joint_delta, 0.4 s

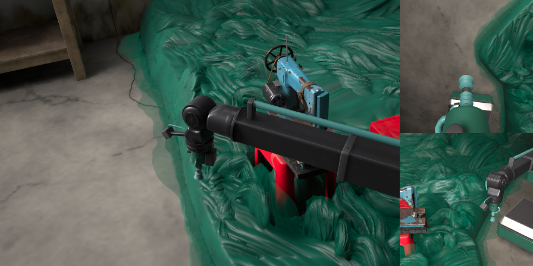R joints -93 96 208 221 6 -90 168, -16 922 765, -11 10 -99, 96 26 -8, 40. Torso joints 367. Camera -795 314 1616, 65 49 -59, 52 -84 -12

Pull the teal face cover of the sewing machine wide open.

R582480476476633566359500
